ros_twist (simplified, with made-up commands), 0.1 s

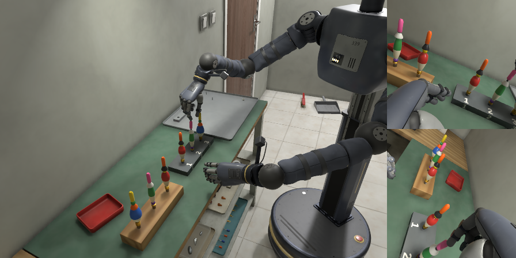R 653 -227 191, 1 0 -100, 96 28 1, 11, tips 15 28 124, 16 64 125, 6 44 74, -10 40 66, -22 39 59. L 664 15 112, -30 -79 -54, -92 38 -4, 96, tips 15 12 123, 21 -106 124, 4 -106 125, -12 -107 122, -28 -104 102. Base. Camera 1077 660 755, -36 -76 -54, -89 46 -5

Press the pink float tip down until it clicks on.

right_twist: {linear: {x: -0.003, y: -0.004, z: -0.047}, angular: {x: 0.00, y: 0.00, z: 0.00}}
right_gripper: {position: 0.011}
right_thumb: {thumb_x: 0.000, thumb_y: 0.000, thumb_z: 0.000}
right_index: {index_x: 0.000, index_y: 0.000, index_z: 0.000}
right_middle: {middle_x: 0.000, middle_y: 0.000, middle_z: 0.000}
right_ring: {ring_x: 0.000, ring_y: 0.000, ring_z: 0.000}
right_little: {little_x: 0.000, little_y: 0.000, little_z: 0.000}
left_twist: {linear: {x: 0.000, y: 0.000, z: 0.000}, angular: {x: 0.00, y: 0.00, z: 0.00}}
left_gripper: {position: 0.096}
left_thumb: {thumb_x: 0.000, thumb_y: 0.000, thumb_z: 0.000}
left_index: {index_x: 0.000, index_y: 0.000, index_z: 0.000}
left_middle: {middle_x: 0.000, middle_y: 0.000, middle_z: 0.000}
left_ring: {ring_x: 0.000, ring_y: 0.000, ring_z: 0.000}
left_little: {little_x: 0.000, little_y: 0.000, little_z: 0.000}
cmd_vel: {linear: {x: 0.000, y: 0.000}, angular: {z: 0.00}}
